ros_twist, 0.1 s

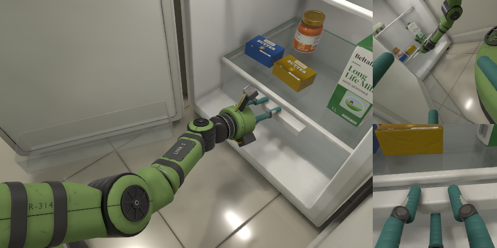R 576 -642 196, 65 -72 -24, -56 -67 48, 39. L 283 124 419, 3 -100 -7, -99 -2 -13, 102. Camera 55 -528 774, 61 14 -78, 14 -99 -6

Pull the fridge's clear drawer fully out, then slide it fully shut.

right_twist: {linear: {x: 0.001, y: 0.000, z: 0.000}, angular: {x: 0.00, y: 0.00, z: 0.00}}
right_gripper: {position: 0.030}
left_twist: {linear: {x: 0.000, y: 0.000, z: 0.000}, angular: {x: 0.00, y: 0.00, z: 0.00}}
left_gripper: {position: 0.102}
